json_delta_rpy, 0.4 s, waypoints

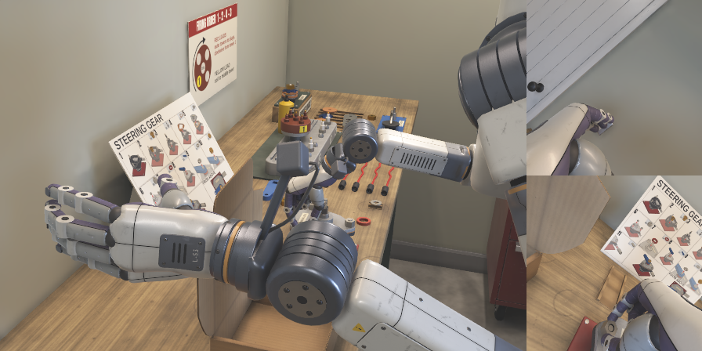R 504 -182 109, 0 1 -100, 98 22 0, 6, tips 15 32 124, 17 61 125, 6 44 63, -10 41 57, -22 41 52. L 399 466 458, 91 -40 3, -40 -91 -9, 96, tips 15 12 123, 21 -106 124, 4 -106 125, -13 -107 122, -28 -104 102. Base. Camera -20 886 725, 46 -79 -39, -86 -51 2

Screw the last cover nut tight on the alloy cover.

{"right": {"position": {"x": 0.0, "y": 0.0, "z": 2.0}, "rotation": {"roll": -0.3, "pitch": 0.1, "yaw": -45.5}, "grip": 0.00, "thumb": {"thumb_x": -0.4, "thumb_y": -0.8, "thumb_z": 0.0}, "index": {"index_x": 0.4, "index_y": 0.3, "index_z": 0.0}, "middle": {"middle_x": 0.0, "middle_y": -0.4, "middle_z": -0.3}, "ring": {"ring_x": 0.4, "ring_y": -0.6, "ring_z": -0.3}, "little": {"little_x": 0.3, "little_y": 0.2, "little_z": -0.5}}, "left": {"position": {"x": 0.1, "y": 0.7, "z": -0.5}}, "base": {"forward": -0.3, "left": 0.1, "turn_left": 0.0}}
